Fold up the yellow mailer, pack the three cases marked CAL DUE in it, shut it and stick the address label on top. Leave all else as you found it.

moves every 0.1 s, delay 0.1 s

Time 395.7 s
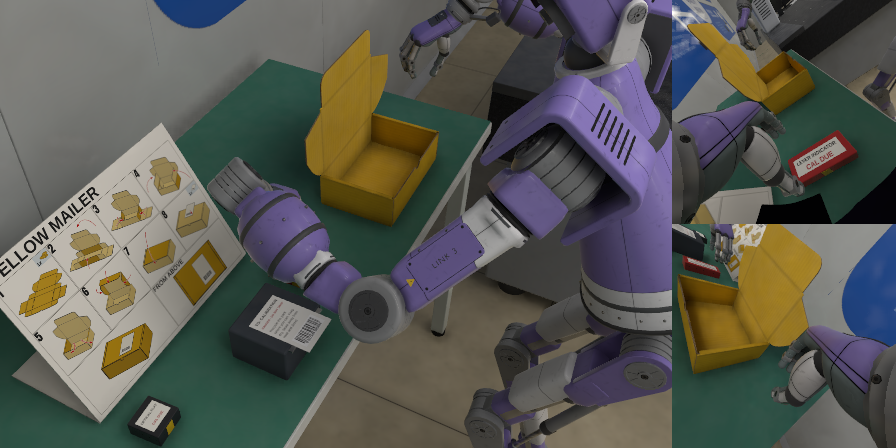C544 R547720602490599497403489479032t515524624i521570626m504571625r487571622e641693585 L476734484500600500456500410078t515501625i521408625m504408625r488406622e513703417

L514532492t500497500i500505500m500505500r500504500
L514530493i500505500m500505500r500504500
L511524494t500497500i500505500m500505500r500504500
L508517496i500505500m500505500r500505500
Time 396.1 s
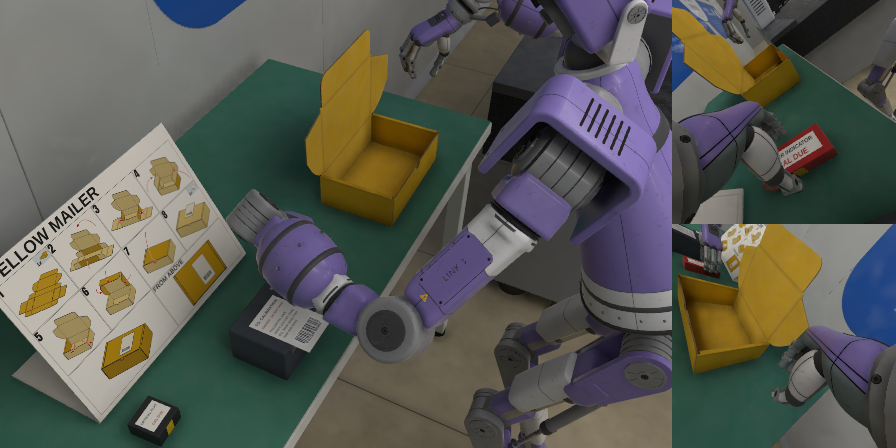C544 R547719602490599497403489479032t515524624i521570626m504571625r487571622e641693585 L482748481500600500456500410069t515497625i521414625m504414625r488411622e520708412

L504508498t500497500i500505500m500505500r500505500
Li500505500m500505500r500505500
Lt500497500i500505500m500505500r500505500
Li500505500m500505500r500505500
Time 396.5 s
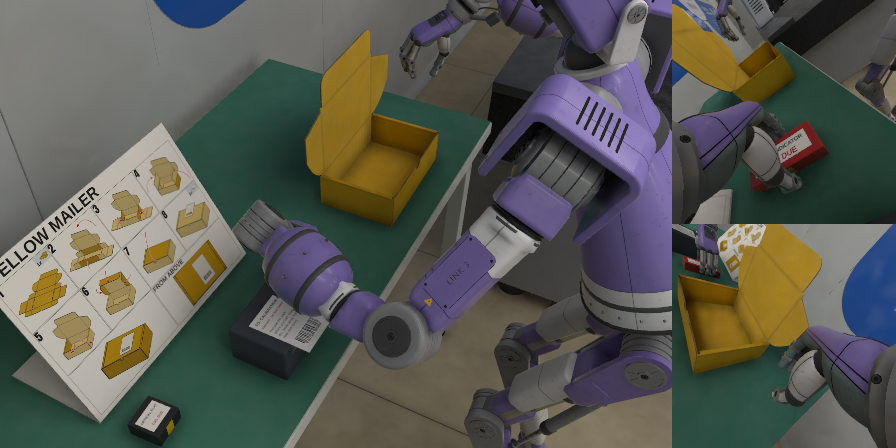C544 R547719602490599497403489480032t515524624i521570626m504571625r487571622e641693585 L483751480500600500456500410059t515495625i521420625m504420625r488417622e522710411

Lt500497500i500505500m500505500r500505500
Lt500497500i500505500m500505500r500505500
Lt500497500i500505500m500505500r500505500
Lt500496500i500505500m500505500r500505500
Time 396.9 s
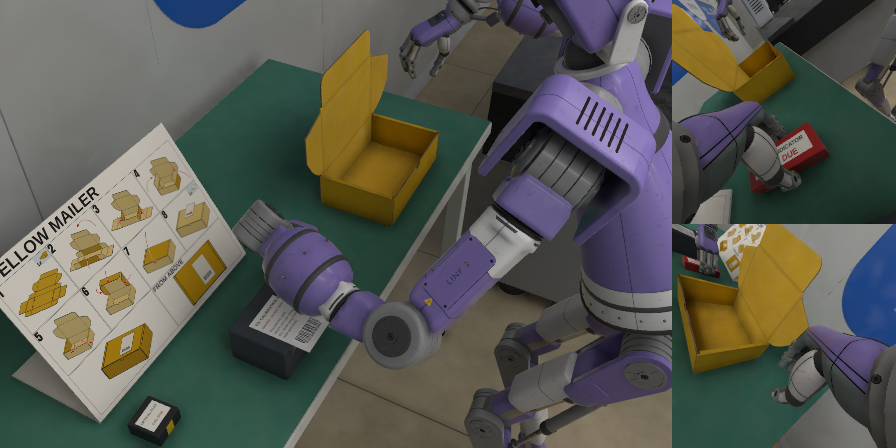C544 R547720602490599497403490479032t515524624i521570626m504571625r487571622e641693585 L483751480500600500456500410050t515491625i521426625m504426625r488423622e522710411

Lt500496500i500505500m500505500r500505500
Lt500493499i500504499m500502499r500507500
Lt501477497i500511497m500505498
Lt503463492i499518495m500509497r500505499
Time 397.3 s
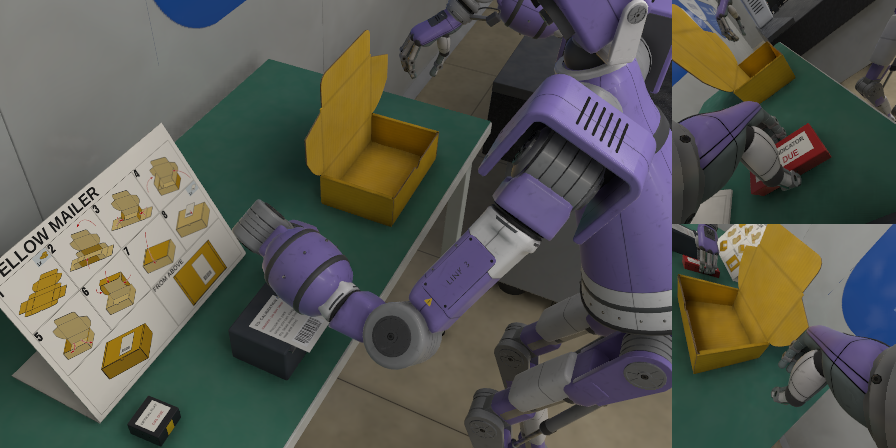C544 R547720602490599497403490479032t515524624i521570626m504571625r487571622e641693585 L483751480500600500456500410047t515491625i521429625m504429626r488429622e522710411

Lt503460490i499520494m500510496r500506498
Lt502459489i499523493m500514496r500507498
Li500524493
hold
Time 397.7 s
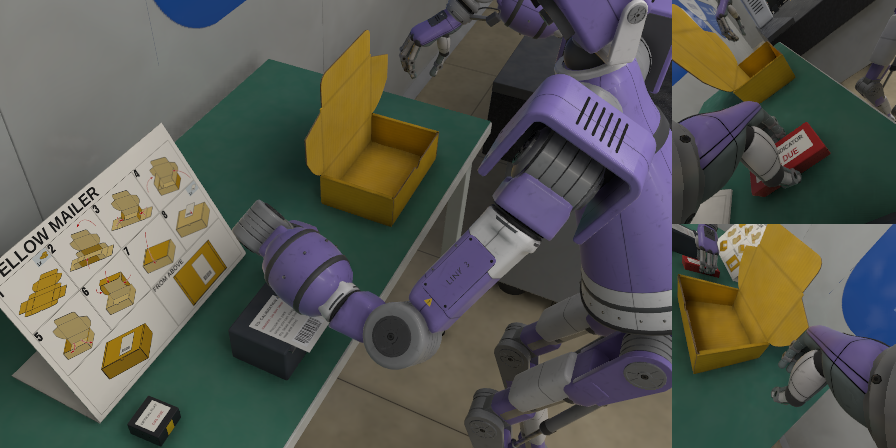C544 R547719602490599497403490479032t515524624i521570626m504571625r487571622e641693585 L483751480500600500456500410044t517488625i520429625m503430625r487430622e522710411

hold
hold
L500492500
L500482500t500459489
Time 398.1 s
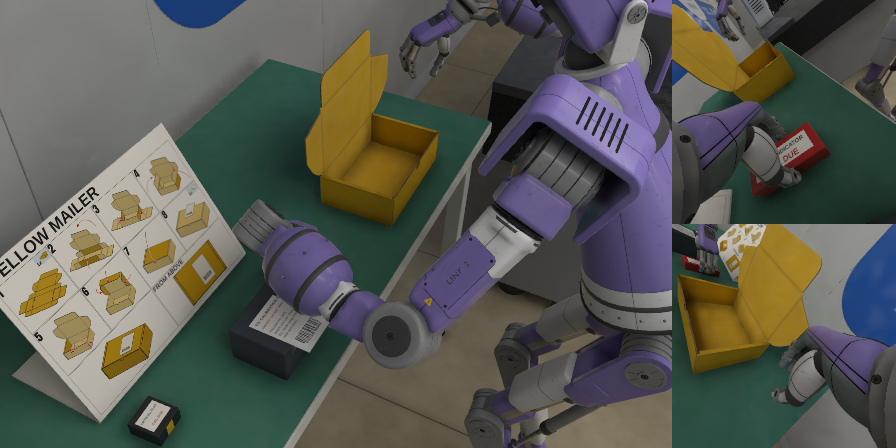C544 R547720602490599497403490480032t515524624i521570626m504571625r487571622e641693585 L483750480500600500456500410044t517489625i521430626m503430625r487431622e522710411

L500474500
L500472501500498500500
L503478502500492500500
L506487504500486500500
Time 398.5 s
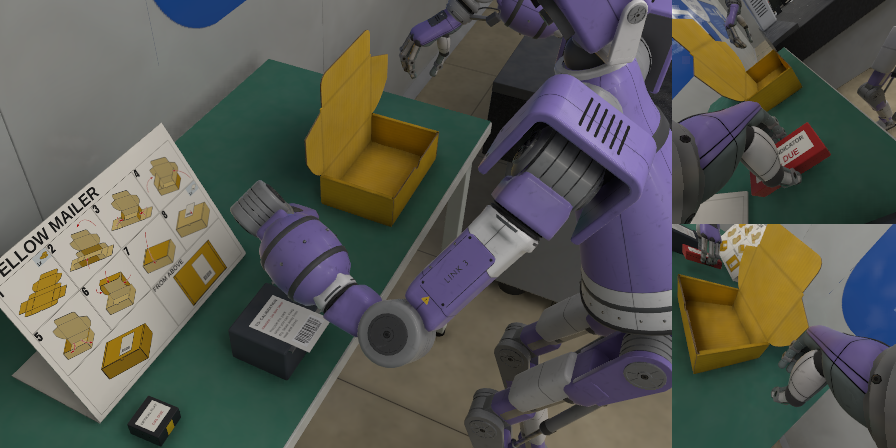C544 R547719602490599497403490479032t515524624i521570626m504571625r487571622e641693585 L483739480500600500459500409044t516489625i521430626m503430625r487431622e520707410

L508494505500483500500
L508497506500482500500t499459489
L508500506500482499500
L509500507501482500500
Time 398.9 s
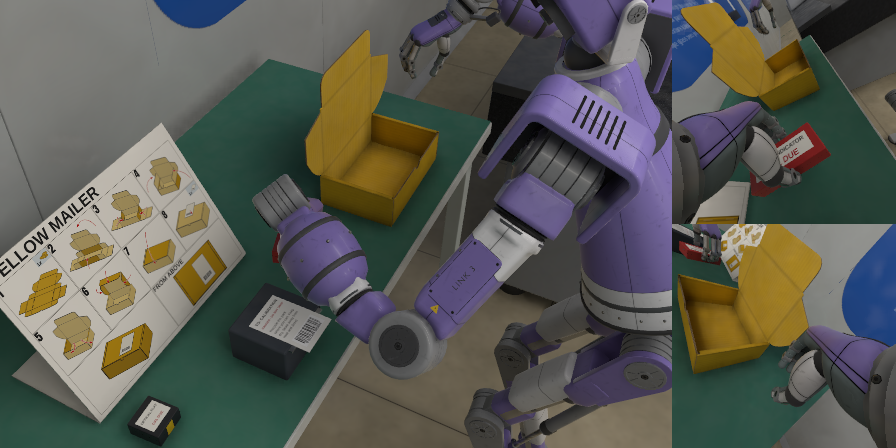C544 R547720602490599497403489479032t515524624i521570626m504571625r487571622e641693585 L487737483500600500484500401044t516489625i521430626m503430625r487430622e524709406

L512499508500483500500
L515497510500483500500
L521493515500482500500
L527489519500483500500
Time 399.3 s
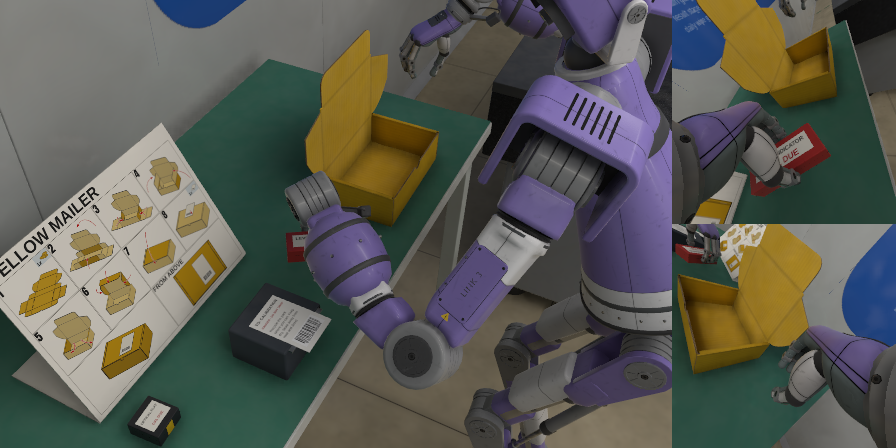C544 R547720602490599497403490479032t515524624i521570626m504571625r487571622e641693585 L492736487500600500511500401044t515489625i521430626m503430626r487430622e529712405

L531486522500483500500e511516518
L532485524500482500500
L531486526500482500500
L528488527500482500500
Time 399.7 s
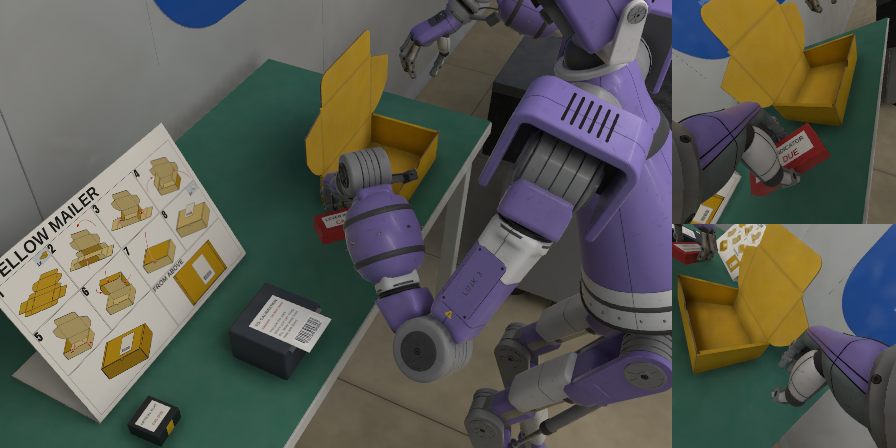C544 R547719602490599497403490479032t515524624i521570626m504571625r487571622e641693585 L506730497500600500538500407044t515489625i521430626m503430626r487430622e534719412

L524489531500482500500
L519491536500482500500
L513493542500482500500
L508495545500482500500t499459489m501513496e493495551
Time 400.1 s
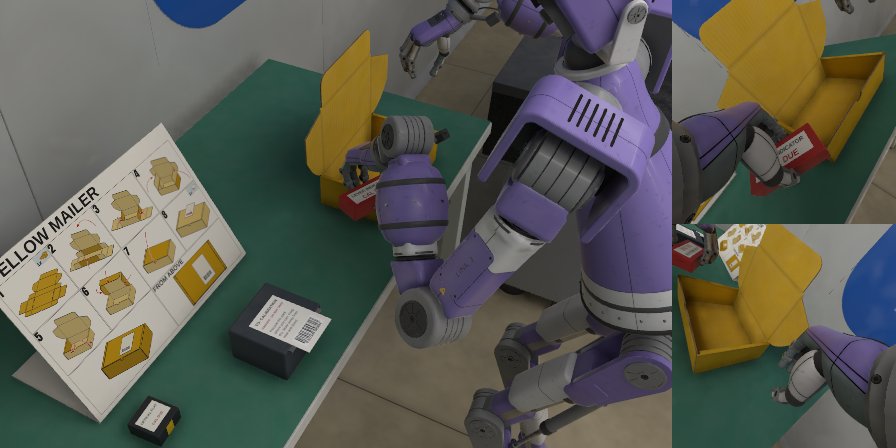C544 R547719602490599498403490479032t515524624i521570626m504571625r487571622e641693585 L516726512500600500562500421044t515489625i521430626m503430626r487430622e536724431

L505497547500483500500e481484546
L503498548500483500500e480480545
L502499549500482500500e493482548
L502502543500484500500e506488544
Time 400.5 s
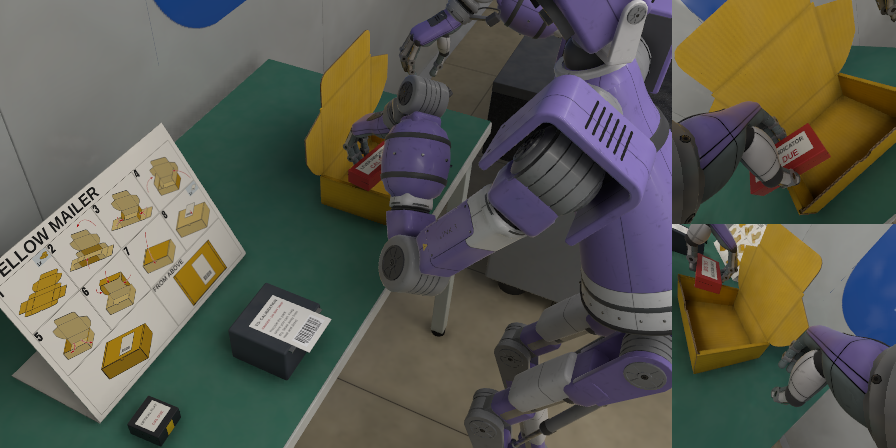C544 R547720602490599498403490479032t515524624i521570626m504571625r487571622e641693585 L517725533500600500581500441044t514489625i521430626m504430626r487430622e531719453

L502511531501489500500e507494527
L501523519501494500500e501497508
L500536509501497500500e501503494
L500543502e506509486
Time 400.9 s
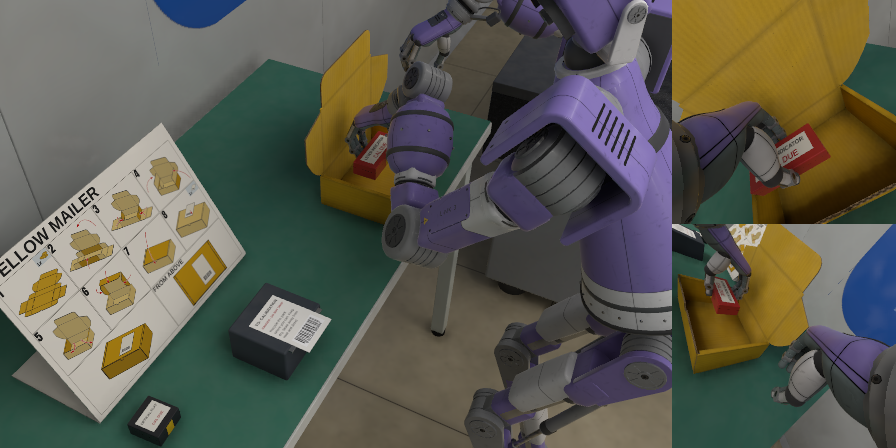C544 R547719602490599498403490479032t515524624i521570626m504571625r487571622e641693585 L518732545500600500589500454044t514489625i521430626m504430626r487430622e532715466

L500540499e507511486
L500529499e506508490
L500522499e505506493
L501514499e503503496
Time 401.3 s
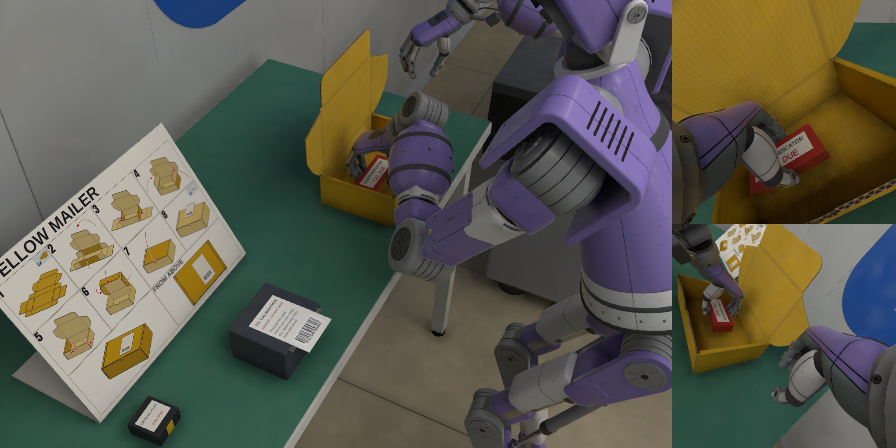C544 R547720602490599497403490480032t515524624i521570626m504571625r487571622e641693585 L518747545500600500589500455044t514489625i521430626m504430626r487430622e535719461

L500508499
hold
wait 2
Lt500478497i499512497m500507498r501503499
L500501499t500499500i500500501m500501500r500500501
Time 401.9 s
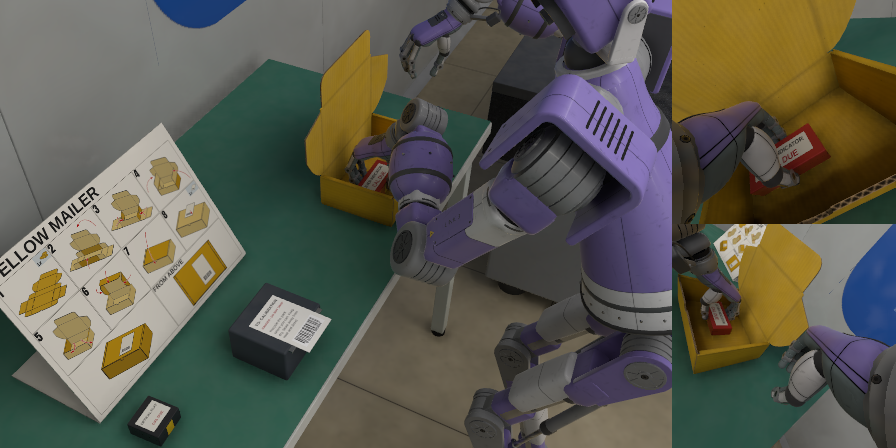C544 R547719602490599497403489479032t515524624i521570626m504571625r487571622e641693585 L518750545500600500589500454044t514489625i521431625m504430626r487430622e535719460

L500500499t500501500i500499500m500499500r500499500
L500498499t500501500i500498500m500498500r500498500
L501491499t500501500m500498500r500498499
L503481499t500502500i500497500m500497500r500497500
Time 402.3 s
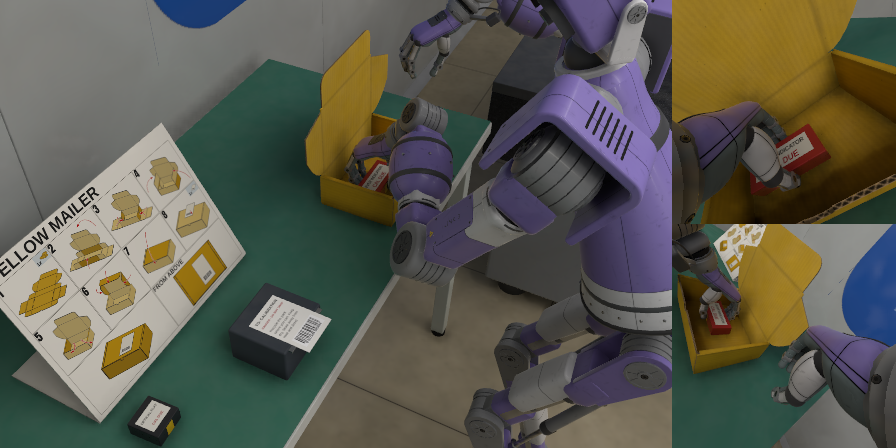C544 R547720602490599497403490480032t515524624i521570626m504571625r487571622e641693585 L518749545500600500589500454049t514492625i521428626m504428626r487428622e535719460

L505468498t500504499i500490499m500490499r500490500
L505458497t500506499i500486499m500486499r500486500
L502459493t501509500i500483500m500483500r500485500e490490510
L499466486t501512500i500484500m500483500r500483499e489492503
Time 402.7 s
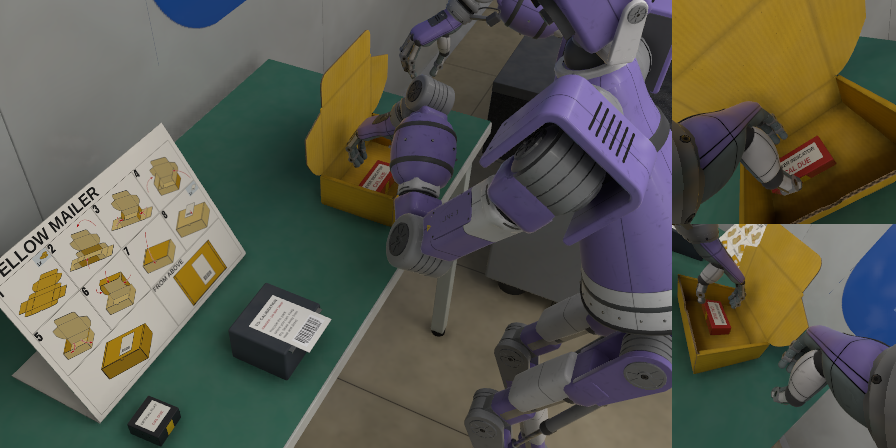C544 R547720602490599497403489479032t515524624i521570626m504571625r487571622e641693585 L520734544500600501589500454066t514497624i521416625m504416625r487416622e534717463

L490480474t501511500i500485500m500485500r500486499e489498487
L483492463499499500500t500506500r500489500e488503471
L478500456t500501500i500496500r500495500e487504459
L477503455e481497452
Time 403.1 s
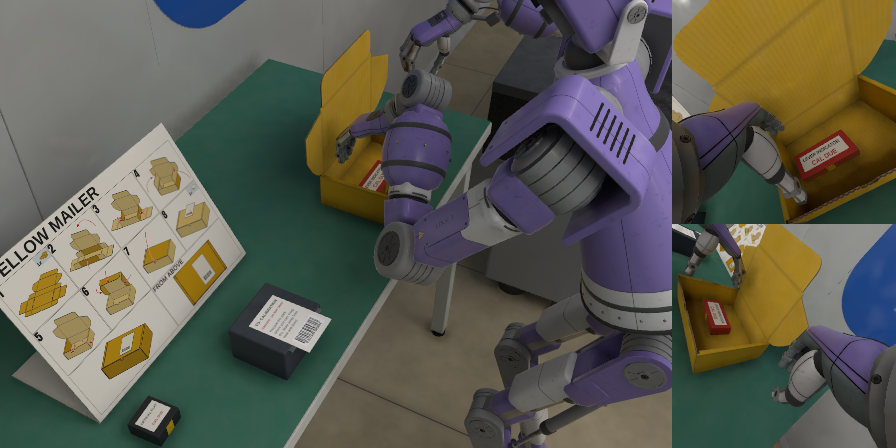C544 R547719602490599497403489479032t515524624i521570626m504571625r487571622e641693585 L515727531500600500589500455095t515509624i521398625m504399625r487399622e529716457

L476504454e482495448
L476503453e489496447
L477504452e495496447
L477503453500499500500e499493448
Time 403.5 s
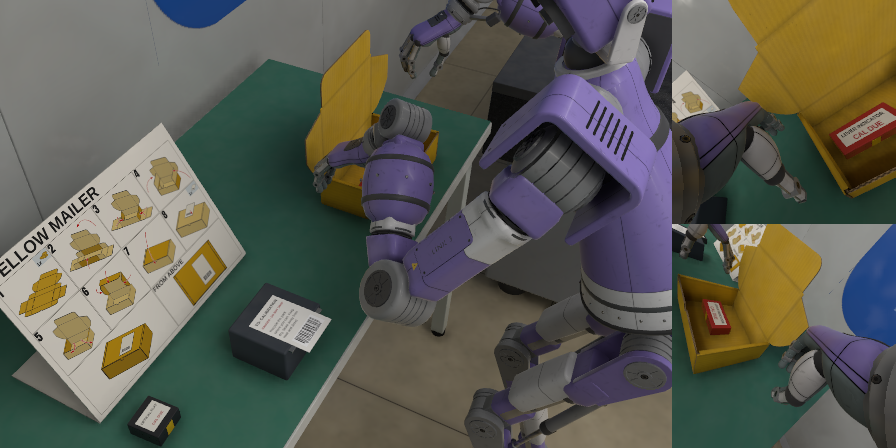C544 R547720602490599497403489479032t515524624i521570626m504571625r487571622e641693585 L504728510500600500589500455094t515508624i521399626m504398625r487398622e522715435

L476504453e502489447
L476504454
L475503454
L474502454e509481452
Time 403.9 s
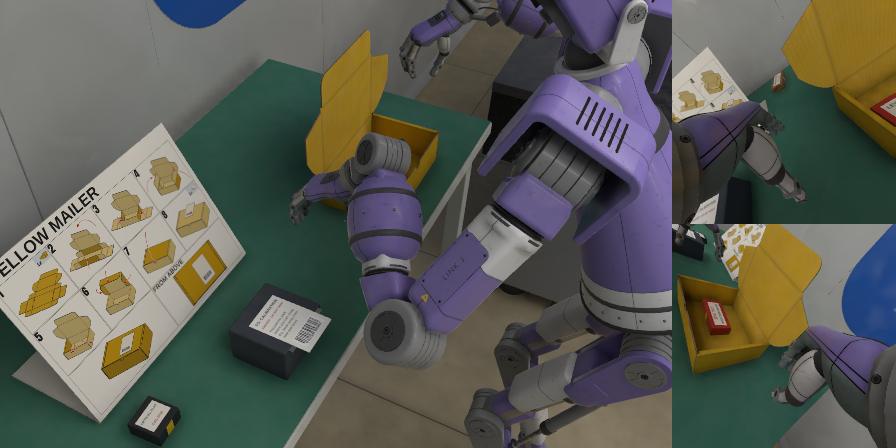C544 R547719602490599497403489480032t515524624i521570626m504571625r487571622e641693585 L494730489500600500590500456094t515508624i521399626m504398625r487398622e523711411

L473500454e511479456
L471499456500499500500e510474459
L469498457
L469498457
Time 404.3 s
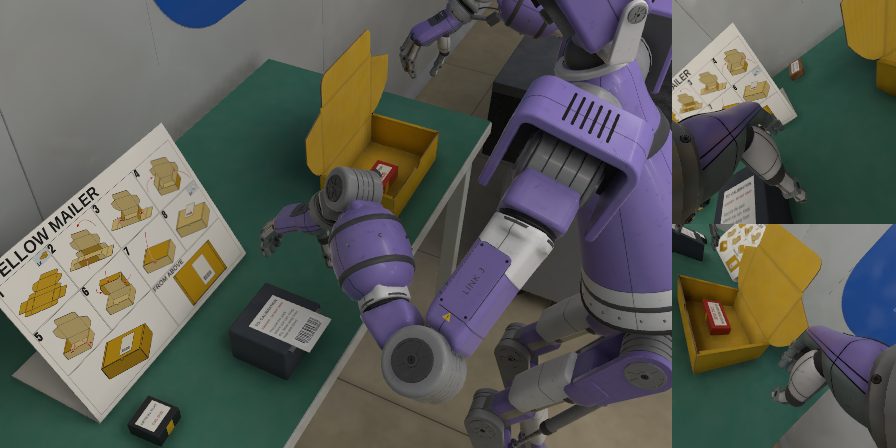C544 R547719602490599497403489480032t515524624i521570626m504571625r487571622e641693585 L482730469500600500590500456094t515508624i521399626m504398625r487398622e528701391

L469497457
L469497459500499500500
L468497459
L468497459
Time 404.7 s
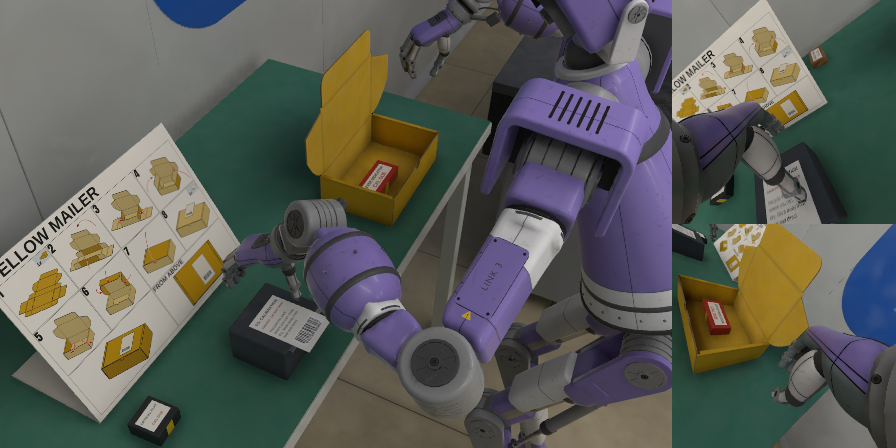C544 R547719602490599497403489479032t515524624i521570626m504571625r487571622e641693585 L468729451500600500590500457094t515508624i521399626m504398625r487398622e531686377

L468497458
L468497458
L468498458
L468500459499499500500
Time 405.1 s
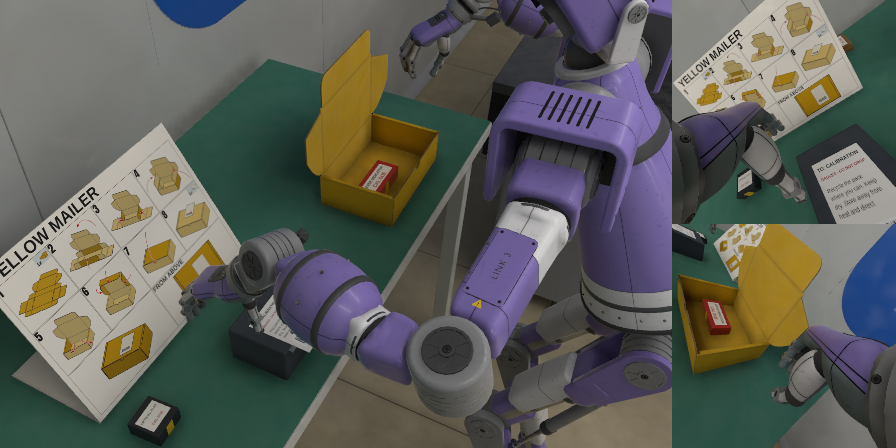C544 R547719602490599497403489480032t515524624i521570626m504571625r487571622e641693585 L453727432501600500590500457094t515508624i521399626m504398625r487398622e532675372

L467502459
L467503459500499501500
L468503459
L467503458499499500500
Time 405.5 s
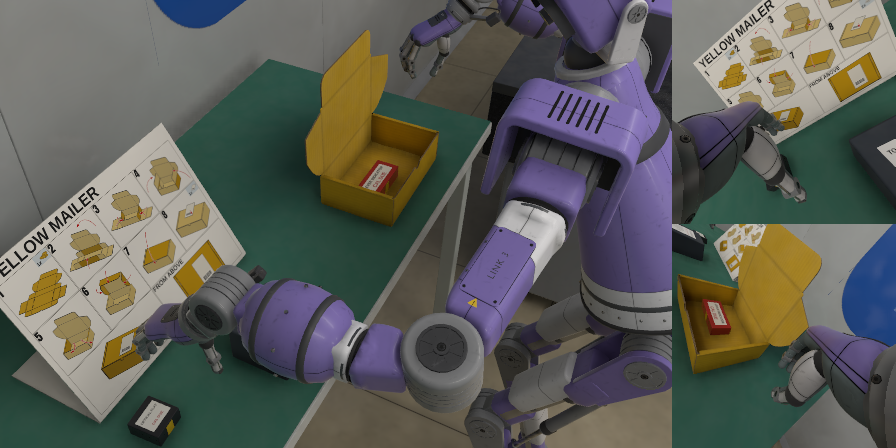C544 R547720602490599497403489480032t515524624i521570626m504571625r487571622e641693585 L439728413500600501591500458094t515508624i521399626m504398625r487398622e530675374

L469503461499499500500
L471503464
L478503473
L486502483
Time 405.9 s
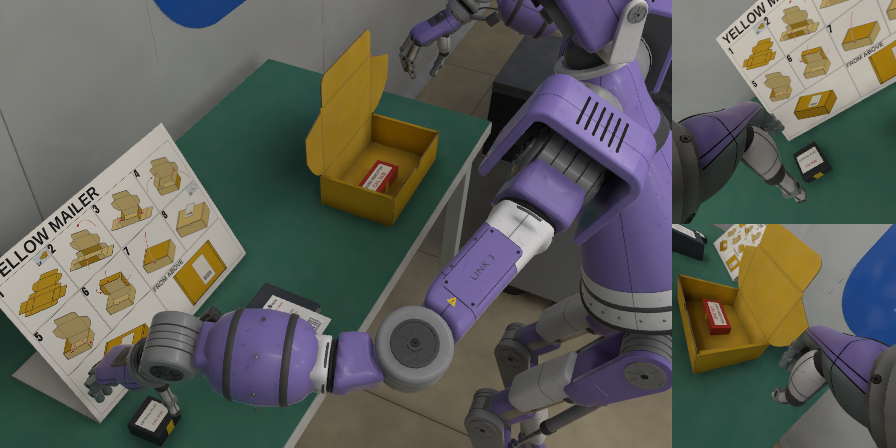C544 R547719602490599498403490480032t515524624i521570626m504571625r487571622e641693585 L426729397501600501591500459094t515508624i521399626m504398625r487398622e521681382

L493501491
hold
hold
hold
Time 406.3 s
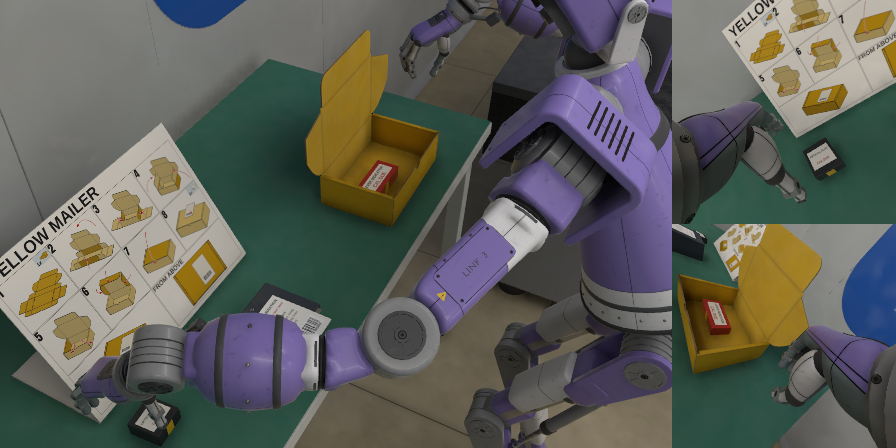C544 R547719602490599498403490479032t515524624i521570626m504571625r487571622e641693585 L423730394500600500591500459094t515508624i521399626m504398625r487398622e517681387

L501506503t500494500i500505500m500505500r500505500
L502515506
L503525510t500495500m500505500r500505500
L505532513t500495500i500503500m500505500r500505500
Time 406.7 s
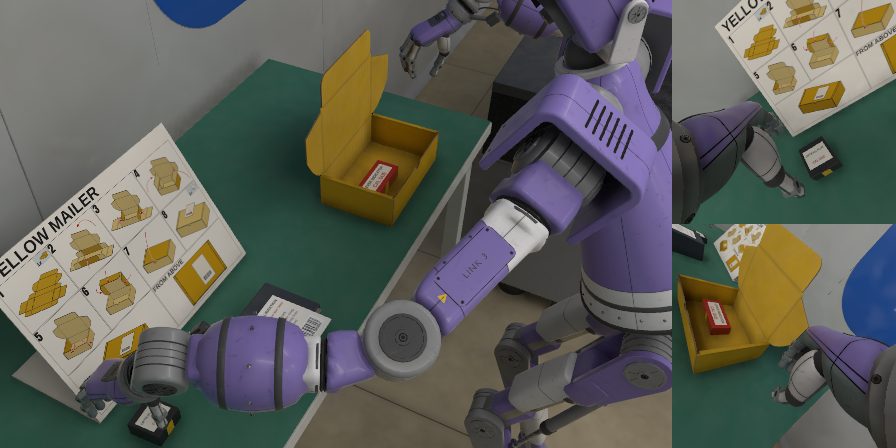C544 R547719602490599497403489479032t515524624i521570626m504571625r487571622e641693585 L424734395500600500591500459084t515502624i521404626m504403625r487403621e518682387

L506533514t500495500i500504500m500505500r500505500
L505530514t500495500i500504500m500505500r500505500
L504523511500499500500t500495500i500504500m500505500r500505500
L504516507t500495500i500504500m500505500r500505500
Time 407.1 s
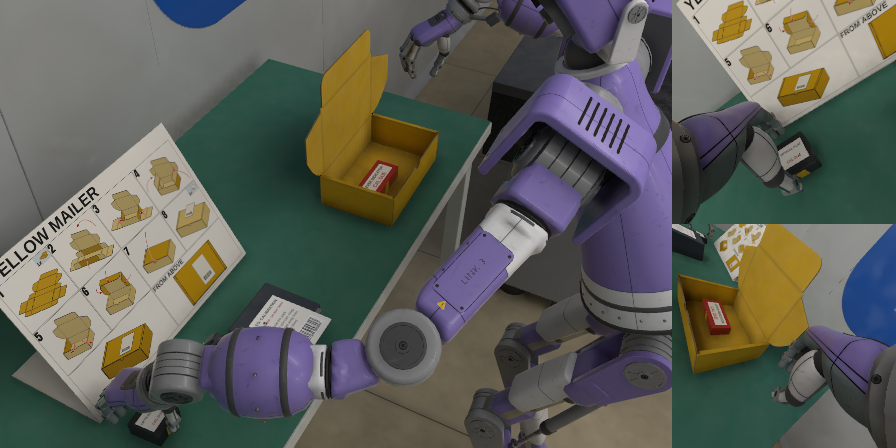C544 R547720602490599497403490480032t515524624i521570626m504571625r487571622e641693585 L426748401500600500591500459074t515497624i521408626m504409625r487409621e520689389

L502508504t500495500i500504500m500505500r500505500
Lt500495500i500504500m500505500r500505500
L500500500t500495500i500504500m500505500r500505500
Lt500496500i500504500m500505500r500505500
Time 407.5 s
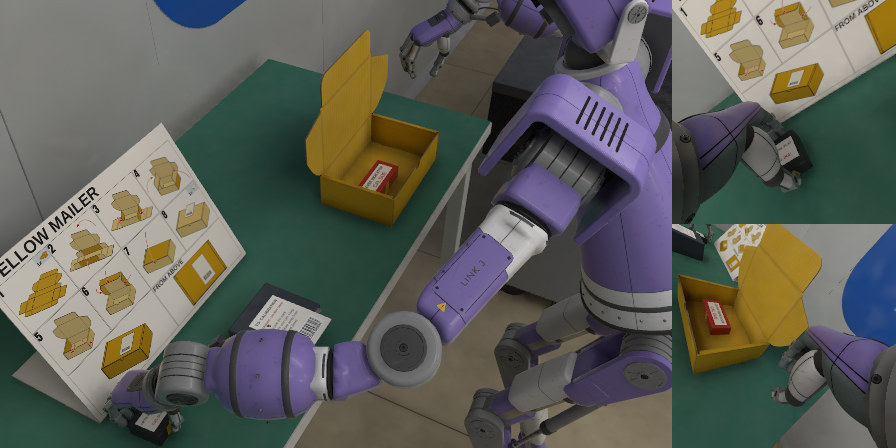C544 R547719602490599497403489479032t515524624i521570626m504571625r487571622e641693585 L427751403500600500591500460062t515491624i521413626m504415625r487415621e521691389

L500500500t499500500i500504500m500505500r500505500
Lt500501500i500504500m500505500r500505500
Li500504500m500500499r501500500
Li500505500m500499500r500499500
